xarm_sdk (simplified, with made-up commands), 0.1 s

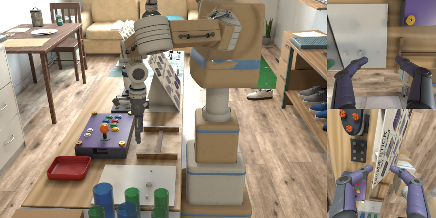R 302 -315 331, 0 0 -100, -99 -14 0, 38, tips 0 -27 146, 0 27 147. L 304 316 156, 1 -1 -100, 2 -100 1, 59, tips 0 38 146, 0 -38 146. Base. Camera 157 1364 749, 5 -90 -43, -100 -5 -2
right.set_servo_cartesian([301.5, -315.0, 330.9, 179.8, 0.1, -81.9])
right.set_gripper_position(254)
right.move_thumb(0.0, -27.3, 145.6)
right.move_index(0.0, 27.1, 146.6)
left.set_servo_cartesian([304.1, 315.6, 155.6, 179.7, -0.6, 1.1])
left.set_gripper_position(401)
left.move_thumb(0.0, 38.2, 145.9)
left.move_index(0.0, -37.8, 146.3)
base.move(0.0, 0.0, 0.0)

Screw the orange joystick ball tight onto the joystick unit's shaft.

right.set_servo_cartesian([301.4, -314.8, 331.0, 179.9, 0.1, -81.9])
right.move_thumb(0.0, -27.2, 145.9)
right.move_index(0.0, 26.7, 146.8)
left.set_servo_cartesian([270.3, 346.4, 158.3, 180.2, 0.0, 8.1])
left.set_gripper_position(405)
left.move_thumb(0.0, 38.1, 145.9)
left.move_index(0.0, -38.2, 146.3)
base.move(0.1, 0.0, 0.0)
